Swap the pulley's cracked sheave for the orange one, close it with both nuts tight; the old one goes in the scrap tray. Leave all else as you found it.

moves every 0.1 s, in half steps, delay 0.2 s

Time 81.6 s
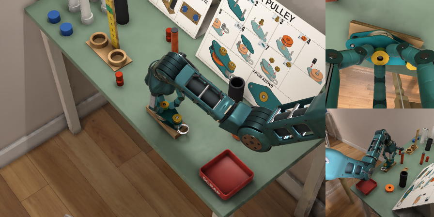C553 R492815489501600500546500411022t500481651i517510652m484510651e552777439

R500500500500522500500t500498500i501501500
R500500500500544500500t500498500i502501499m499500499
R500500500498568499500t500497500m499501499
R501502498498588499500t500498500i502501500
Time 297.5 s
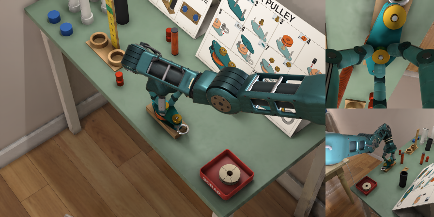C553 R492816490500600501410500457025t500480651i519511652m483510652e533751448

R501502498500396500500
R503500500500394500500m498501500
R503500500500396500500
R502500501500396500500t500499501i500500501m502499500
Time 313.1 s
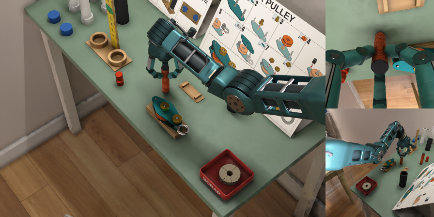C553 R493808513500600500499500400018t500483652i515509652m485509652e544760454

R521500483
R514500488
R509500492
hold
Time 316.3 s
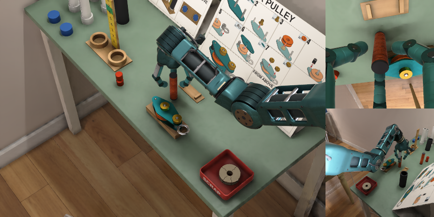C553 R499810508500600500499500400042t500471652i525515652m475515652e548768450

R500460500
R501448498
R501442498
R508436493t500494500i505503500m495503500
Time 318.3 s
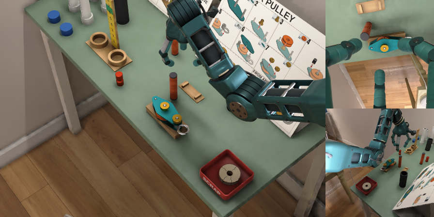C553 R506778501500600500499500400060t500462652i533519652m467519652e545763452

done
